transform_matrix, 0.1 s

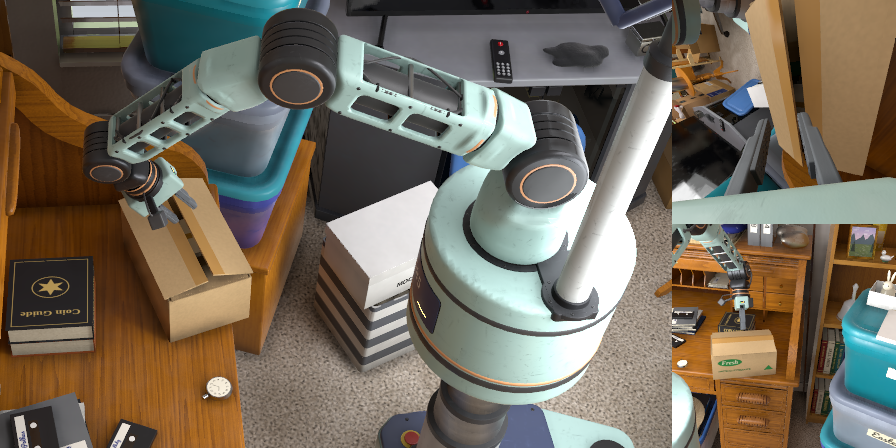R 550 -168 175, -53 -17 -83, 79 27 -55, 30. Camera 619 1094 1580, -17 -65 -74, -98 15 10
matrix: -0.321 0.787 -0.527 0.550 0.947 0.271 -0.172 -0.168 0.007 -0.555 -0.832 0.175; gripper: 0.030

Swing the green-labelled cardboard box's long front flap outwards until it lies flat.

matrix: -0.305 0.788 -0.534 0.553 0.952 0.253 -0.170 -0.166 0.001 -0.561 -0.828 0.173
